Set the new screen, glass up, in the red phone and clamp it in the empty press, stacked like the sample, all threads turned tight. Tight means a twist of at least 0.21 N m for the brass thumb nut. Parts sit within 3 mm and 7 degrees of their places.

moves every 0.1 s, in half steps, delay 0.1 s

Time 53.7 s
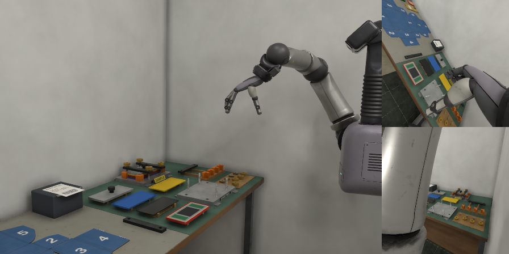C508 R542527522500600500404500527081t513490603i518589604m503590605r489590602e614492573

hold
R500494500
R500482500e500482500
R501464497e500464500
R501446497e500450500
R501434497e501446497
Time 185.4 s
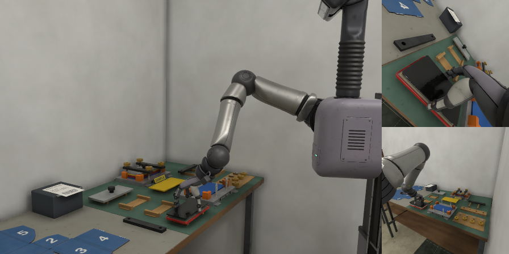C508 R500605517501600500412501547068t513499605i520580606m505580606r492537546e547506550

hold
Rt500507501i500497501m500496500
Rt500502500i500499500m500499500
Rt500499500i500501500m500501500
Rt500498500i500502500m500502500
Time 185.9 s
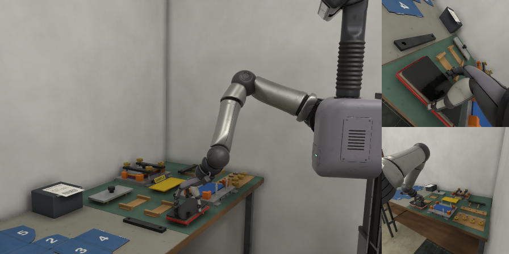C508 R500606517501600500412501547069t513498605i520580606m505580606r492537546e546506550

Rt500497500i500504500m500504500
Rt500497500i500504500m500504500
Rm500504500r500499502
Rt500498500i500502500m500503500r500498505
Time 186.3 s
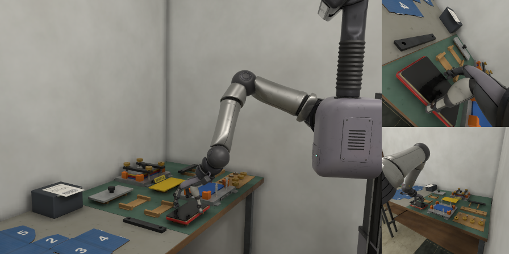C508 R500605517501600500412501547078t513494605i520585606m505585606r492536547e546506550

Rr500498505
Rt499499500r500498505
Rt499499500r500499504
Rr500500503
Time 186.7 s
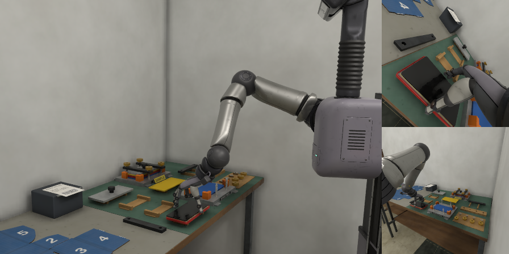C508 R500605517501600500412501547080t513493604i520585606m505586606r492534553e546506550

Rr500500502
hold
Rr500500501
R500500496
R498500490
R497498484501502502500
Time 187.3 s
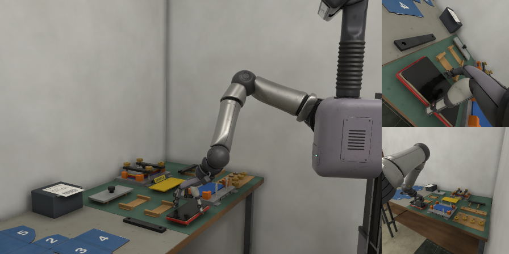C508 R500606517501600500412501547081t512492604i520585606m505586606r492534555e546506550

R496498476
R496498476501502502500
R498498481
R503498488
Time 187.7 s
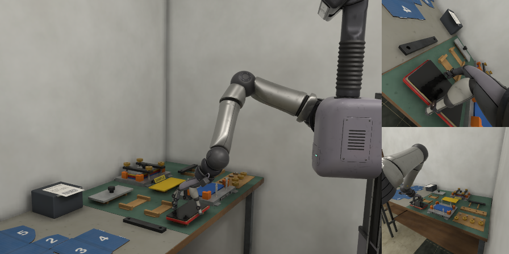C508 R499605514500600500412500548081t512492604i520585606m505586606r492534555e545506548

R506498493
R508498494
R507498495
R507498495
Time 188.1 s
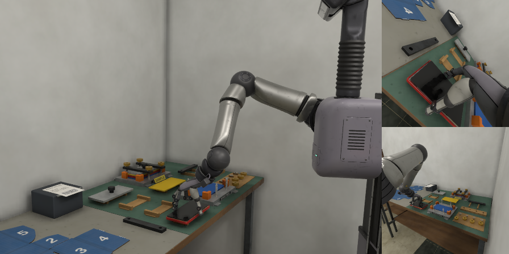C508 R499605513500600500412500548081t512492604i520585606m505586606r492534555e545506547

R505500496
R505500496
hold
R503496501
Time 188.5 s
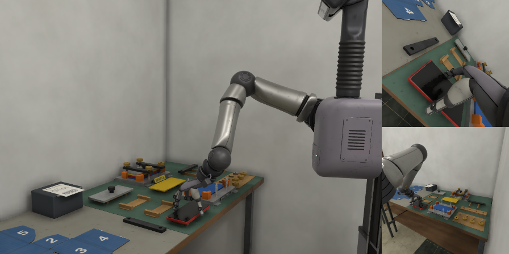C508 R500605512500600500412500548081t512492604i520585606m505586606r492534555e545506546

R502492505i500502499
R514490522
R532490543
R551492565i500502499
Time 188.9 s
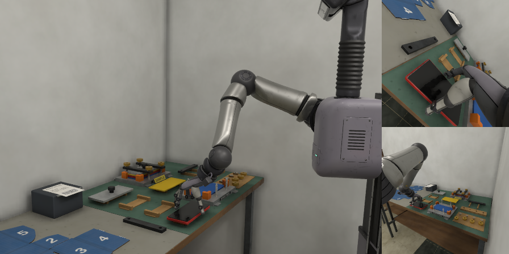C508 R502604515500600500412500548080t512492604i520584606m505586606r492534555e547504549

R565496578
R570498583e542486575
R569502581
R557504564
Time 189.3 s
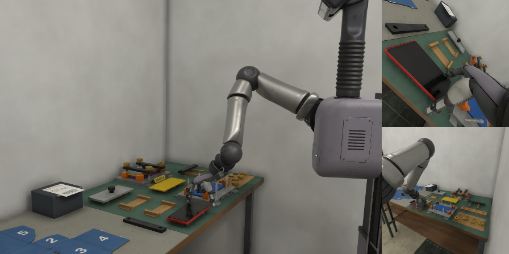C508 R512604527500600500412500548080t512492604i520583606m505586606r492534555e551502558

R540506541
R521508517
R506506499
R500502491
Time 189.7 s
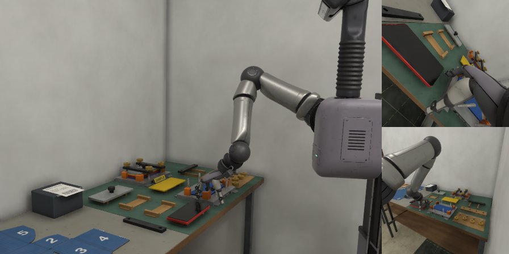C508 R518605534500600500412500548080t512492604i520583606m505586606r492534555e556502566

R499500487
R499500487
R499500487
R498498490
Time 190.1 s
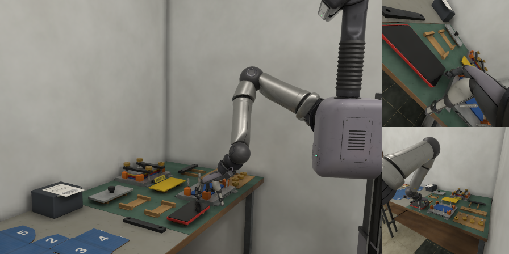C508 R518606533500600500412500548080t512492604i520583606m505586606r492534555e555502565

hold
Ri500504499
Ri501505499
hold
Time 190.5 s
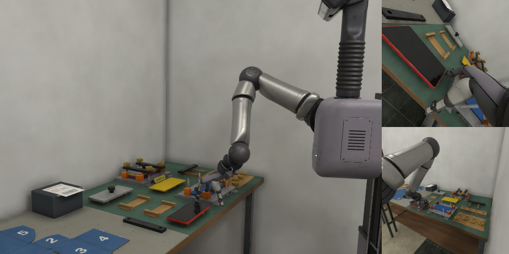C508 R517605532500600500412500548081t512492604i520585606m505586606r492534555e555502564

Ri500502500
R502498499
R502488499
R502474499
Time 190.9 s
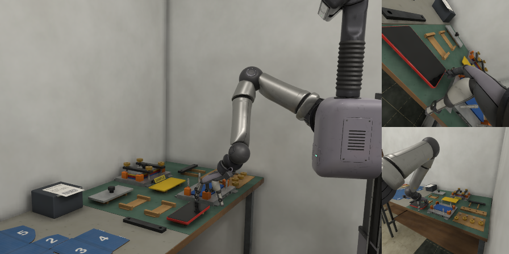C508 R517605532500600500412500548081t512492604i520586605m505586606r492534555e555502564

R501450497
R501434497
R501436497
R501450497
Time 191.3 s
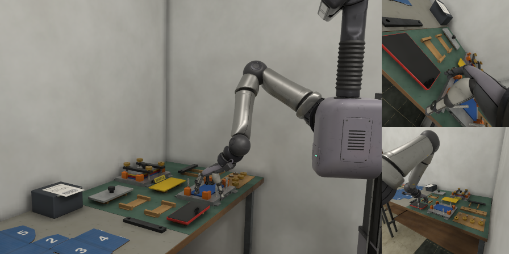C508 R517596532500600500412500548081t512492604i520587605m505586606r492534555e560495564

R501470497
hold
hold
hold
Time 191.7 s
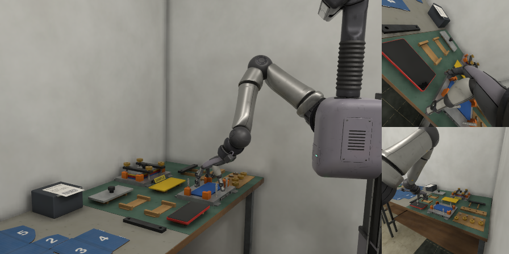C508 R518592532500600500412500548081t512492604i520587605m505586606r492534555e562492565

R484504483t500497499i500502499m500503499
R465510465e468518473
R437524436
R418538418500502500500i500501500m500501500
R420542419
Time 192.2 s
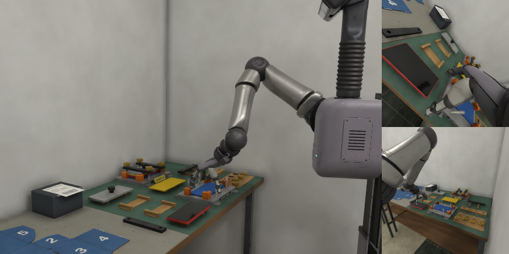C508 R511595526500600500412500548081t512490603i520589604m505589605r492534555e554496557

R439538435
R465522461
hold
R498502495
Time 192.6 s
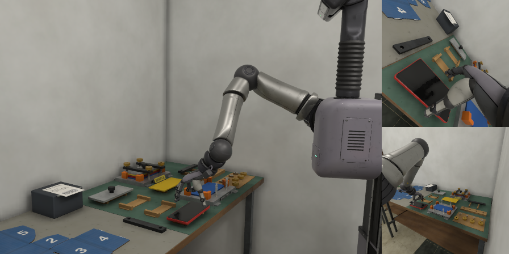C508 R501600516501600500413500549081t512490603i520589604m505589605r492534555e548501549

hold
hold
hold
hold
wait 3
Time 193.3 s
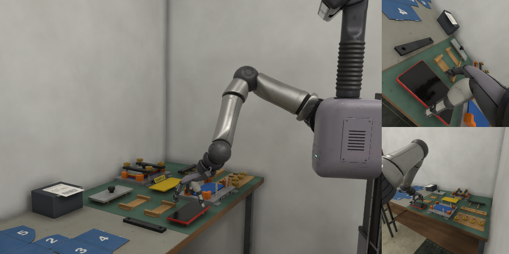C508 R500601516500600500413500549081t512490603i520589604m505589605r492534555e548502549

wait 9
R502508499
R502516499501498502500
R502530499
R500536500501496502500
R500532500
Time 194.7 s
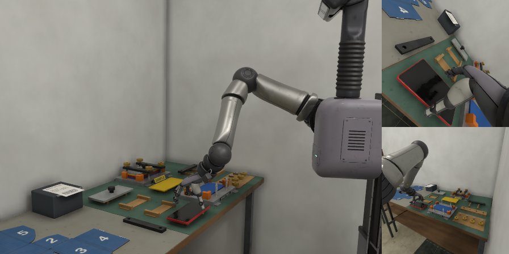C508 R500603516500600500412500548081t512490603i520589604m505589605r492534555e547504548

R502524499
R501512497500500500500
hold
hold
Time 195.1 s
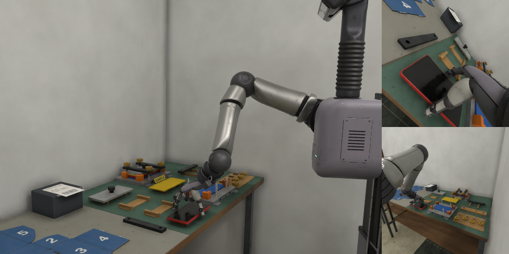C508 R500608516499600500412499547081t512490603i520589604m505589605r492534555e545507547

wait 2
Rt500504501i500497501m500498500
R502498499t500509501i500493501m500494500
Rt500509501
Rt500507500i500495500m500494500
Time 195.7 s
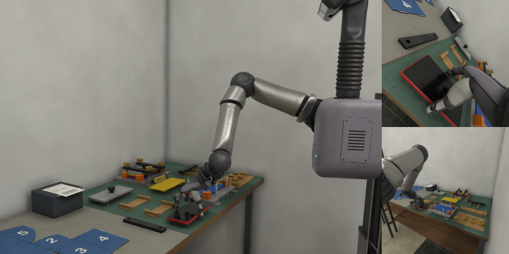C508 R500608516499600500412499547077t513495604i520584606m505586605r492534555e545507547

Rt500500501i500501500m500494500
Rt500499500m500499500
Rt500510501i500495501m500497501
Rt501522500i500490501m500493500r500500498
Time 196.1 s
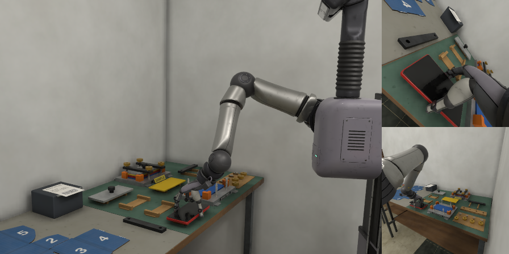C508 R500608516499600500412499547074t513497605i520583606m505583605r492534555e545507547

Rt501529499i499486501m500488500
Rt501526499m500487500r500500497
hold
Rr500500498
Rr500500498
hold
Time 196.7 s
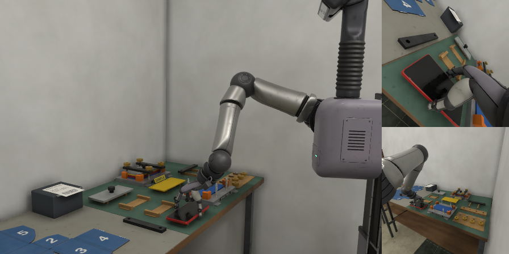C508 R500608516499600500412499547070t513500605i520582605m506583605r492534551e545507547

Rr500500498
R502496499
R503490501r500500498
R504480509
R510464526
R518448551r500501499
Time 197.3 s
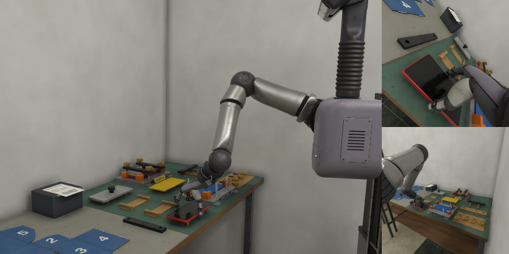C508 R501607517500600500412500547070t513500605i520582605m506583605r492534549e547505549

R528436582500502500500e557448573
R536432606e575446591
R542440624e589450598
R542452630500502500500i500486501r500501499e596464598
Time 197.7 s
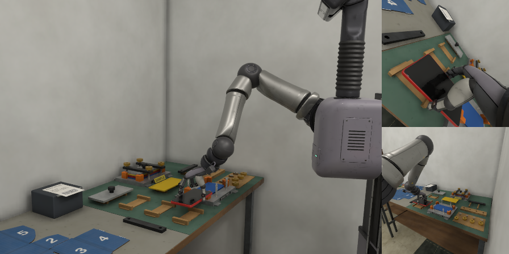C508 R504598529499600500412499548070t513499605i520582605m506582605r492535548e554498559

R545468635e600480593
R545482635503504501500e601494589
R544494634
R543506621
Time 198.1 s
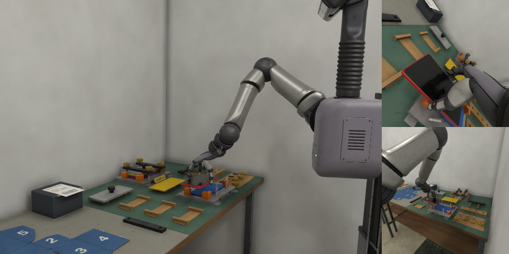C508 R512592555499600500413499549070t513499604i520582605m506582605r492536547e575494579

R533520595500502500500
R523530566
R512532536
R505526515
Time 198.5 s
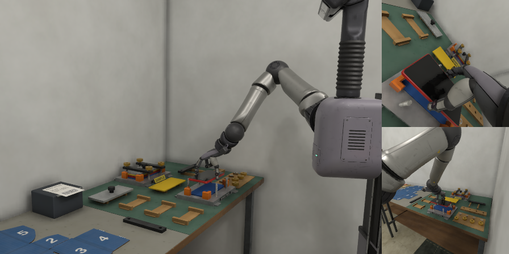C508 R518595571499600500413499550070t513499604i520582605m506582605r492536547e583497585

hold
R501504497
R501500497
hold
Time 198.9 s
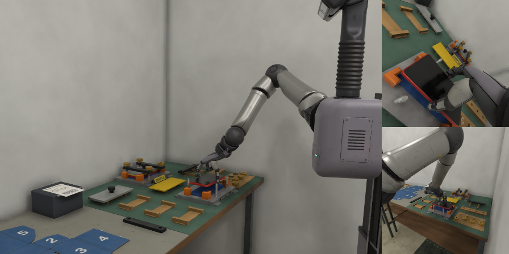C508 R518598572499600500413499550070t513499604i520582605m506582605r492536547e583499586

hold
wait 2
R499502498502500499500
R499508498503500497500
R499516498
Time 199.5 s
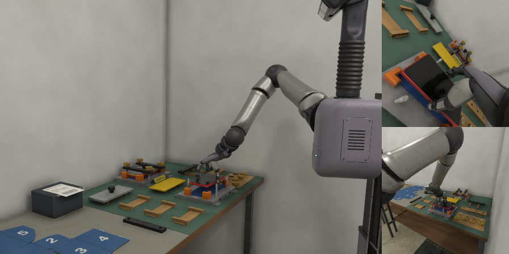C508 R518599572499600500413499550070t513499604i520582605m506582605r492536547e582499586

R499522498503500497500
R499526498
R501526497
R501522497
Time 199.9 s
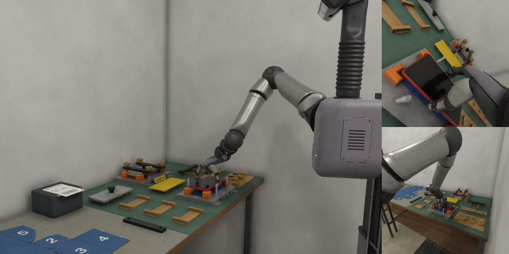C508 R518603572501600502413500550070t513499604i520582605m506582605r492536547e579502586

R501516497
hold
hold
hold
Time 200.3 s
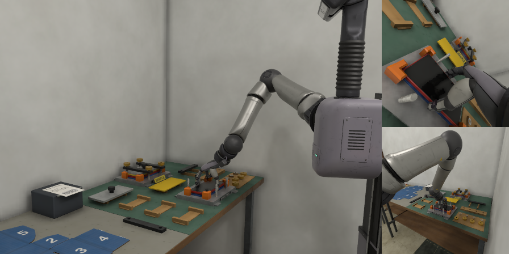C508 R518606572501600502413500550070t513499604i520582605m506582605r492536547e578504586

R501498497
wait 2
Rt501513501i499493501m500494500
Rt500501500i500500501m500499500
Rt500499500i500502500m500502500
Rt500498500i500502500m500503500
Rt500497500i500503500m500504500
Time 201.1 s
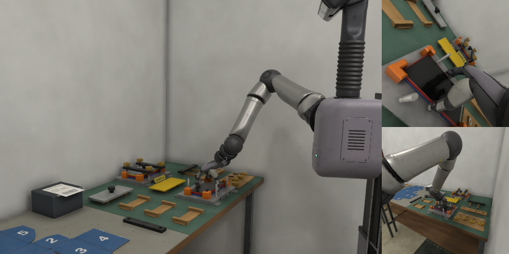C508 R518606572501600502413500550075t513497604i520584605m506584605r492536547e578504586

Rt500492499i500505499m500505500r500499502
Rr500499504
Rt500496499r500498505
Rm499501500r500499505
